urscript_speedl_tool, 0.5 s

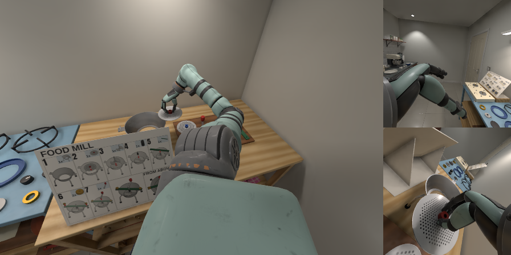R -98 432 574, 0 100 -1, -95 0 -32, 15, tips 13 25 104, 18 53 105, 3 52 105. L -419 40 -263, -61 54 58, 78 27 56, 81, tips 13 10 103, 18 -89 104, 3 -89 105. Base. Head -80 43. Camera 626, 2 69 72, 100 -3 0

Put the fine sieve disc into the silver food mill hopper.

speedl(in_tool([0.006, 0.191, 0.017, 0.01, 0.00, -0.72]), a=5) # right
rq_move(253) # right
set_thumb([0.000, 0.000, 0.000]) # right
set_index([0.000, 0.000, 0.000]) # right
set_middle([0.000, 0.000, 0.000]) # right
speedl(in_tool([0.000, -0.001, 0.001, 0.00, 0.00, 0.00]), a=5) # left
rq_move(0) # left
set_thumb([0.000, 0.000, 0.000]) # left
set_index([0.000, 0.000, 0.000]) # left
set_middle([0.000, 0.000, 0.000]) # left
set_base([0.000, 0.000, 0.000])
set_head([0.00, 0.00])
